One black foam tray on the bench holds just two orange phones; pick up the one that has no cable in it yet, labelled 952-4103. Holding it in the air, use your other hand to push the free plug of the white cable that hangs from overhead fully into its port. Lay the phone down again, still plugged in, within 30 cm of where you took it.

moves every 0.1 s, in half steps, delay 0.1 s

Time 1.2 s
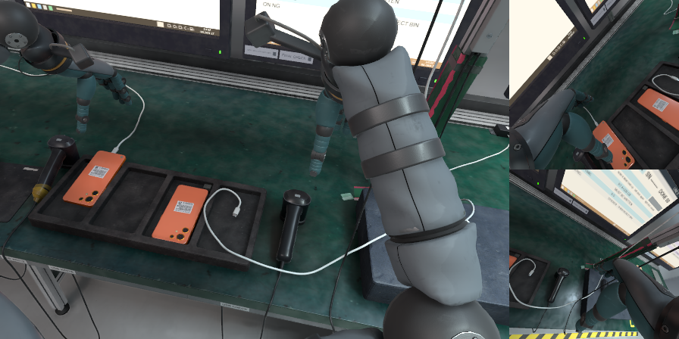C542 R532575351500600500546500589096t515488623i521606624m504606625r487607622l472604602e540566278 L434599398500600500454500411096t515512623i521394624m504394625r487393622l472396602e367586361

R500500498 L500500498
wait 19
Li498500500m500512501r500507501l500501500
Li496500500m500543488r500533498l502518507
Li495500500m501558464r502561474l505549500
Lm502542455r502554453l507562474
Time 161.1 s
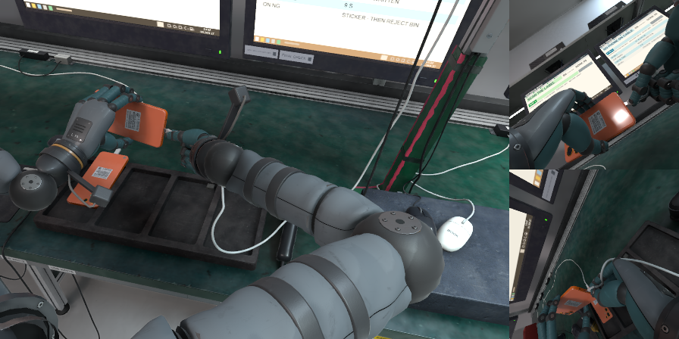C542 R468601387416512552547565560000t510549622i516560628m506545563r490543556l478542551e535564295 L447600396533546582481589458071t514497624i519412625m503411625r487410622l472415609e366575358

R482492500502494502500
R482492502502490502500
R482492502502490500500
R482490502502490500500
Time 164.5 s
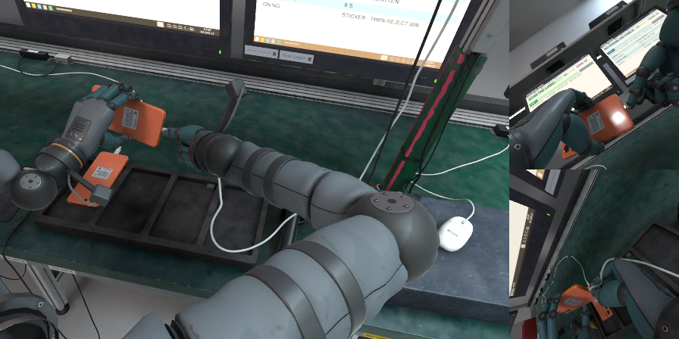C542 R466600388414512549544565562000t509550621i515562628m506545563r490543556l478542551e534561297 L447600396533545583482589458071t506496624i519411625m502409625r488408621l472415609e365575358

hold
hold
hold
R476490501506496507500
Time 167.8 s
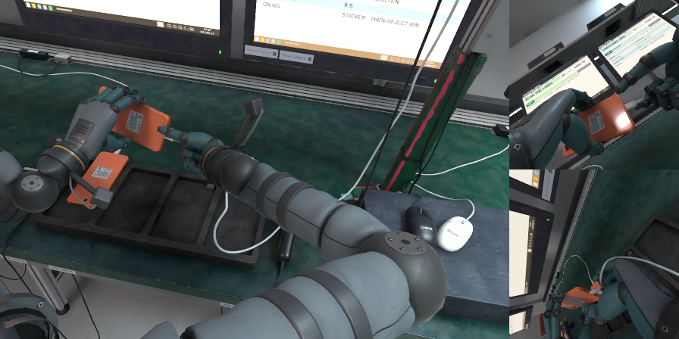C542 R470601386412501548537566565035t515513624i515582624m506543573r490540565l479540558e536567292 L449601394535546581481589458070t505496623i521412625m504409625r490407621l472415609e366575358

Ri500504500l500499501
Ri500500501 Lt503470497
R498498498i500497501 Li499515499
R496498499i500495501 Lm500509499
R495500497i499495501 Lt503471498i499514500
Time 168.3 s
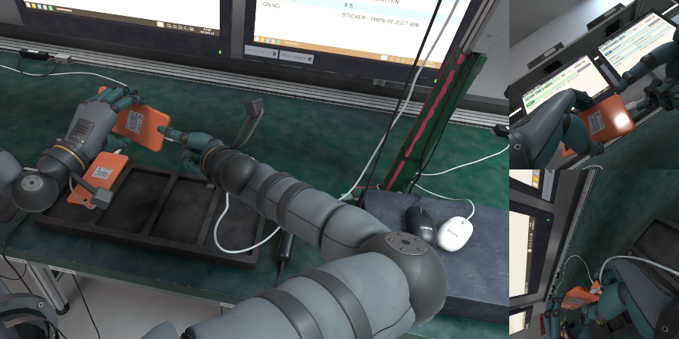C542 R470600386413501548537566565036t515514624i515587624m506543575r490540566l479539560e536567292 L449601394535546581481589458071t505496623i521412625m504410625r490407621l472415609e366575358

R499510488i500495501m499501500
R501518477
R502522471 Lt505468497i500515499
R505520466i500499500e508534472 Lt505463495i500518499m500510499
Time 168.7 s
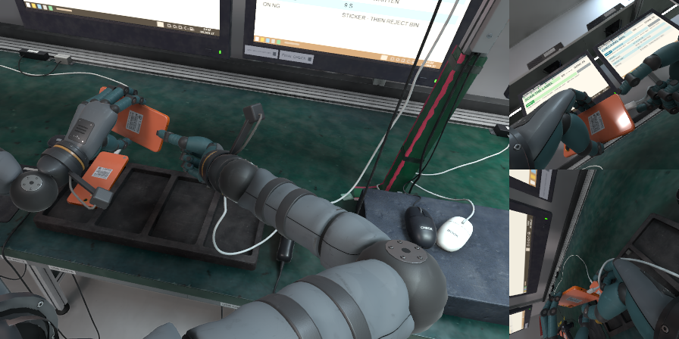C542 R469603384412501548537566565033t515514624i515580625m506544575r490540566l479539560e537570290 L449601394535546581481589458071t505496623i521412625m504410625r490408621l472415609e366575358

R503514452m501500500 Lt505461495i500519499m500511499r499505501
R504508437 Lt505462495i499518499
R504502429 Lt504464496
R505500423
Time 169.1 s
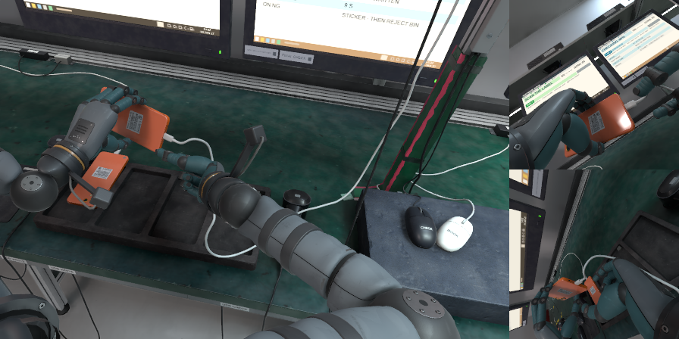C542 R470606374413501548537566565033t515514624i515580625m506544575r490540566l479539560e540577281 L449601394535546581481589458070t506496623i521412625m504410625r489408622l472415609e366575358

R511496424 Lt504466496i500517499m500510499r500503500
R520492428
R536486434
R548482440 Lt504467497i499516499m500509499
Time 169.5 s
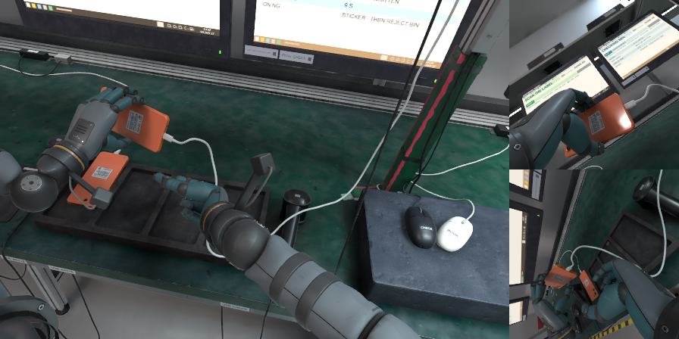C542 R473605358413501549537566565033t515514624i515580625m506544575r490540566l479539560e543577265 L449600394535546581481589458070t506496623i521412625m504410625r489408622l472415609e366575358

R544482451 Li499515499
R534484461 L500498498t504468497
R530486469 Le505492505
R528488469
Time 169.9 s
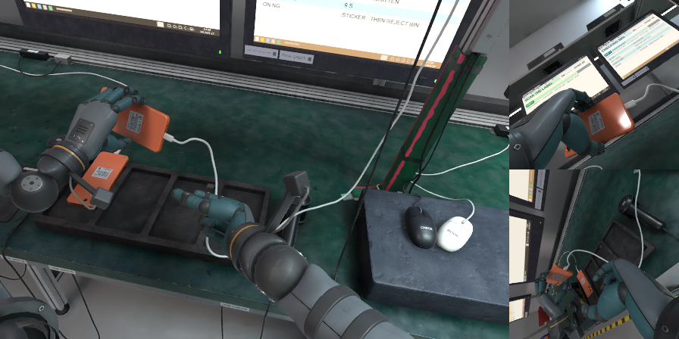C542 R482602348413501549537566565033t515514624i515580625m506544575r490540566l479539560e546566251 L449600394535546581481589458071t506496623i521412625m504410625r489408622l472415609e366575358

R526490471
R523490476
R513494485
R503498493500500500500 Lt504469497
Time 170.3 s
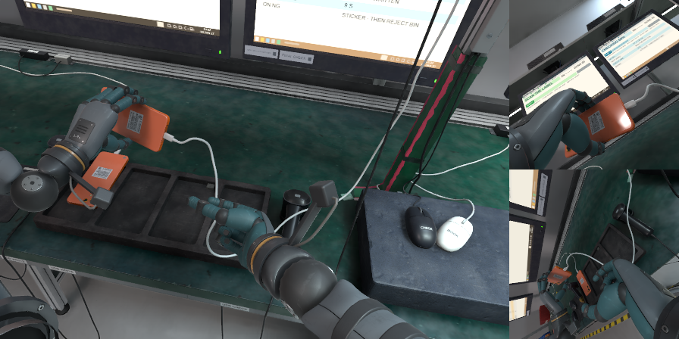C542 R489599342413501549537566565033t515514624i515580625m506544575r490540566l479539560e545555246 L449600394535546581481589458071t506496623i521412625m504410625r489408622l472415609e367574359

hold
R500500498
hold
hold
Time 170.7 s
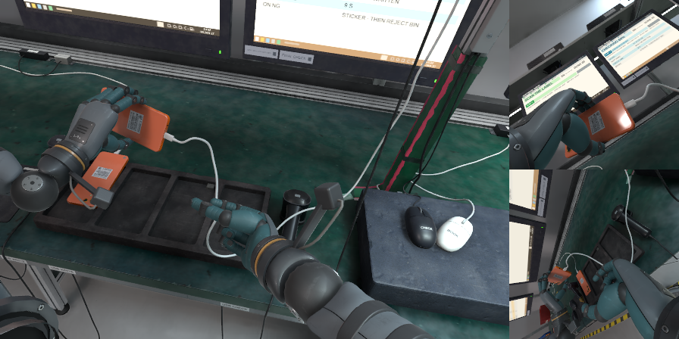C542 R490599341413500549537566565033t515514624i515580625m506544575r490540566l479539560e545554246 L449600394535546581481589458071t507496623i521412625m504410625r489408622l472415609e367574359

hold
hold
R498500498 Lt503470497r501503500
Lm500508499
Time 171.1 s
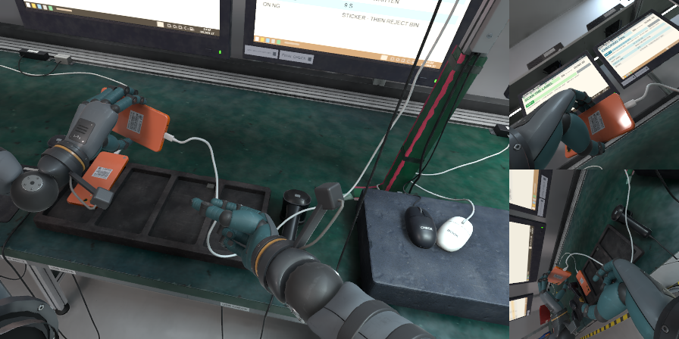C542 R490599341413501549537566565033t515514624i515580625m506544575r490540566l479539560e545554246 L449600394535546581481589458071t507496623i521412625m504410625r489408622l472415609e367574359

Li499514499
R498498498 Lr500503500
hold
hold
R505492495505502497500 L505502495492498502500t502472498i500514500
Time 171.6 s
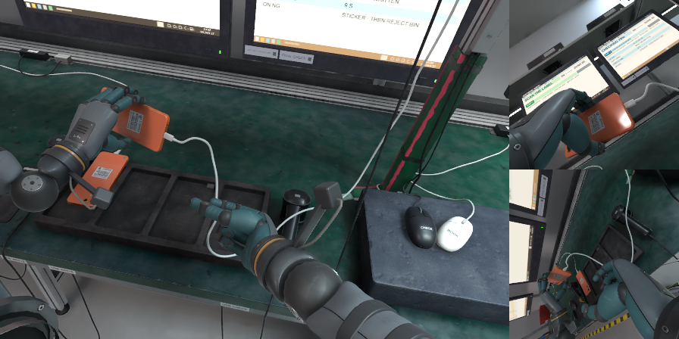C542 R490599341413501549537566565033t515514624i515580625m506544575r490540566l479539560e545554246 L449600394535546581481589458071t507496623i520411625m504410625r490408621l472415609e367574359

R510482491510506491500 L512508491485496506500
R517474486518508488500 L520512487477492507500
R523468484521510485500 L522516487473490508500
R520474487516508488500 L518512488477494507500t503470497
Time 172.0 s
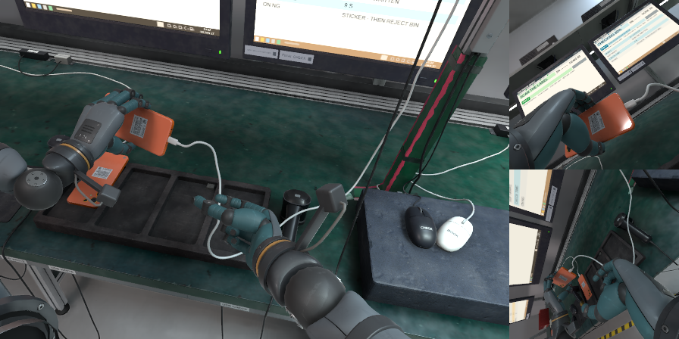C542 R491596340414501551541561568033t515514624i515580625m506544575r490540566l479539560e544558239 L451602393532554578479584450071t507496623i521411625m504410625r490408621l472415609e370575360

R512484491510506491500 L510508491484496504500t503468497i499515500m500509500
R509488494508504492500 L507506494490496502500
R509488494506506492500 L505506495491496504500
R508488492507506494500 L506504492490498502500t503466496i500518499m500511499r500504500
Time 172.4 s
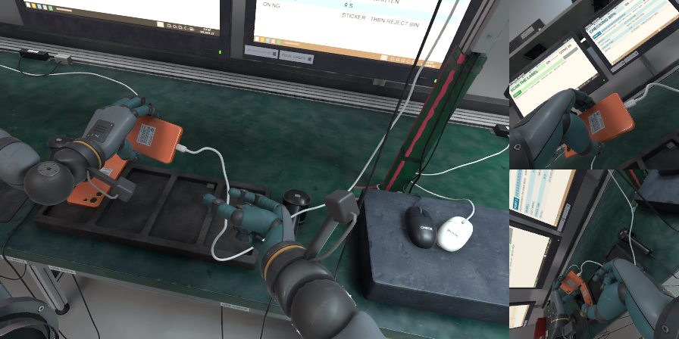C542 R496591338417503556550548572033t515514624i515580625m506544575r490540566l479539560e541560232 L455606391525567570479574436071t507496623i521411625m504409626r490408621l472415609e375576362

R506486492509504496500 L506504492490498502500t503464496i500519499
R510480491515506493500 L510508491483494506500t503464495e524496507
R520470487521510485500 L520514489473492508500e540490511
R527462482526514480500 L526518488469490509500e546494512
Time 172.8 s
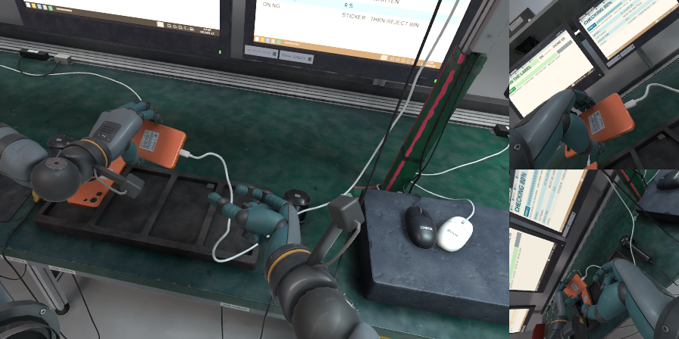C542 R498589337419504559555542572033t515514624i515580625m506544575r490540566l479539560e539563228 L456608390522573565479568430071t507496624i521411625m504409626r490408621l472415609e379576363

R527464482525514482500 L526522486467490510500e545498510
R527464482525512482500 L526520486467490510500t504466496i499518499
R527462482524512480500 L526520486467490510500
R525466484523512483500 L524522486467490510500t503468497i499517500m500510499
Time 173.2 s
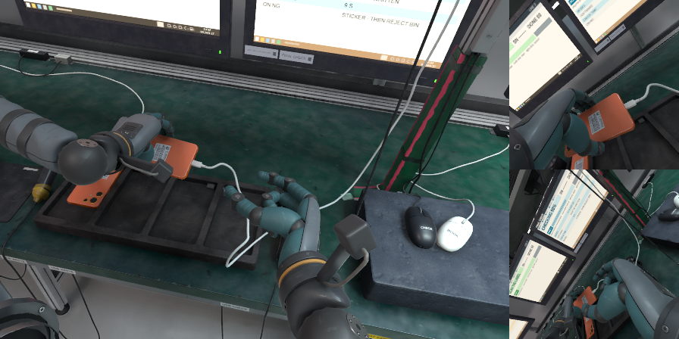C542 R505580334427502568567518572033t515514624i515580625m506544575r490540566l479539560e532571218 L462613386511589544481545413070t506496623i521411625m504409626r490407621l472415609e389575366

R520470487519510485500 L522524489467490510500
R512480491512506491500 L522526489469490509500
R503490495505502497500 L522526489473492508500t504466496i500518499m500511499
L521530491477494505500t504462494i500520498m500512498r500505500
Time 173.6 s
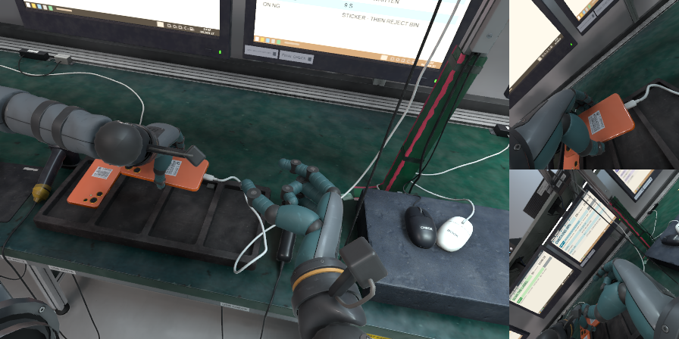C542 R510574331432501573573500568033t515514624i515580625m506544575r490540566l479539560e527576213 L468620383501598520486520403071t506496624i521411626m504409626r490408621l472415609e398577366

L519536492481494504500t505460494i499521498
L515542493486496503500e525510494
L513546495490498502500t504462495i499519499
L511552495t504464495i500518499m500511499
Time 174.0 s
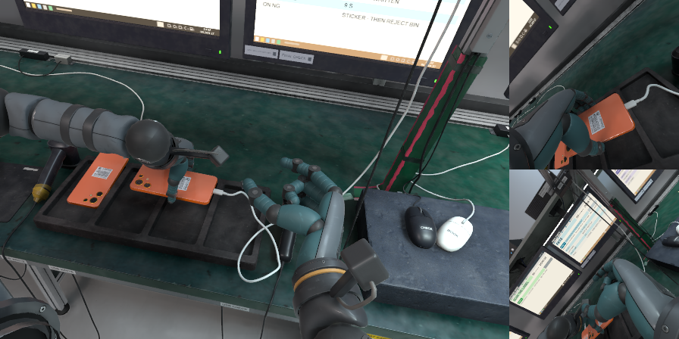C542 R510574331432500573573500568033t515514624i515580625m506544575r490540566l479539560e527577213 L473628380496600505489504401070t506496624i521412626m504410625r490408621l472415609e404579364

L509556496t504465496
L505550497t504466496i499517499m500510499
L503540497
L502530498t504467496
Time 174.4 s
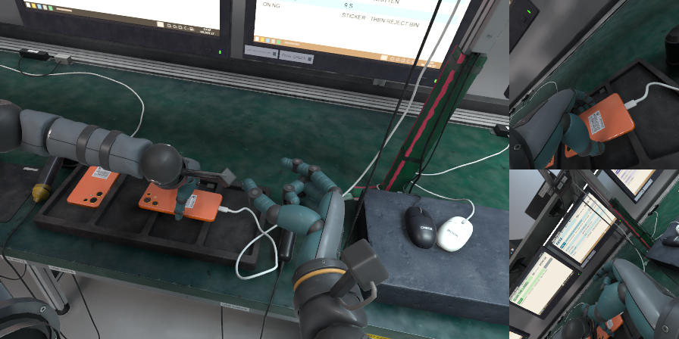C542 R510574331432500573573500568033t515514624i515580625m506544575r490540566l479539560e527577213 L475640380496600502490502401070t506496624i521412626m504410625r490408621l472415609e407585362

L500520498
L498514500
L498510500
hold
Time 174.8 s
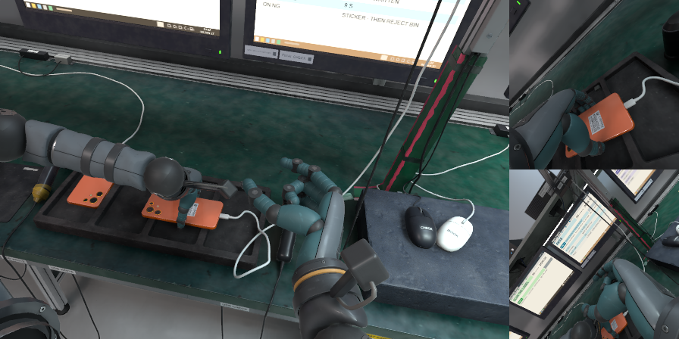C542 R510574331432500573573500568033t515514624i515580625m506544575r490540566l479539560e527577213 L476646380496600503490502401071t507496624i521411625m504410625r490408621l472415609e408587361

L498500498t504468497i500516499
hold
hold
hold
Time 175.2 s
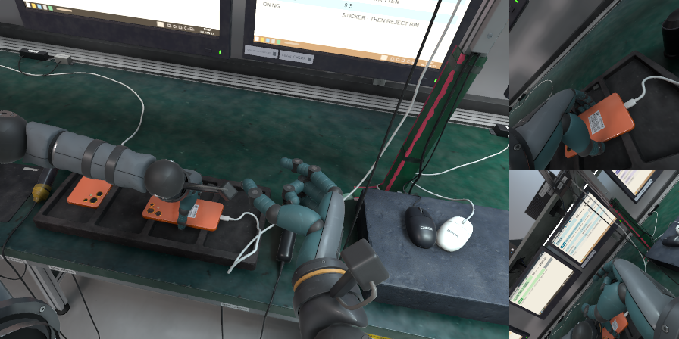C542 R510574331432500573573500568033t515514624i515580625m506544575r490540566l479539560e527577213 L476647380496600503490502401071t507496624i521411625m504410625r490408621l472415609e408588360

Lt502469497m500509499r500504500
L496498499
L494498501
hold
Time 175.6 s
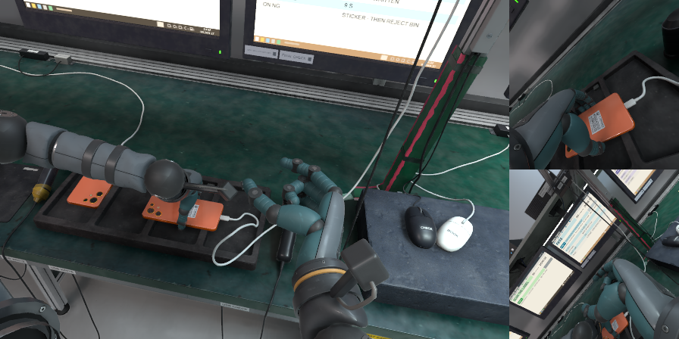C542 R510574331432500573573500568033t515514624i515580625m506544575r490540566l479539560e527577213 L476647380496600502490502401071t507496624i521411625m504409625r490408621l472415609e408588360

hold
hold
hold
hold
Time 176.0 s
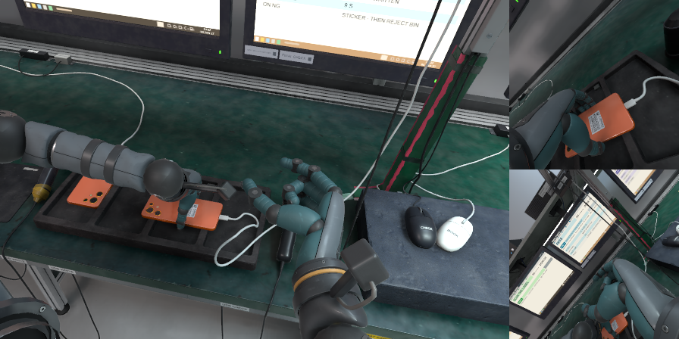C542 R510574331432500573573500568033t515514624i515580625m506544575r490540566l479539560e527577213 L475647380496600502490502401071t507496624i521411625m504409625r490408621l472415609e408588360

hold
hold
hold
hold
Lt502477499i499511500m500507499r500503500
